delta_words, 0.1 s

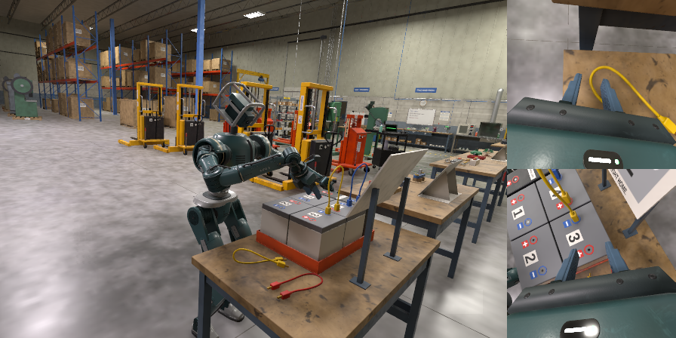R 271 331 1103, 56 76 33, 51 0 -86, 50. L 614 609 1844, 54 76 35, 52 2 -85, 36. Base. Camera 665, 2 22 98, 100 -7 0

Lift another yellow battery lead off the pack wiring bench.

R right 0 L right 15 down 19 away 5 cw 1 B500500500
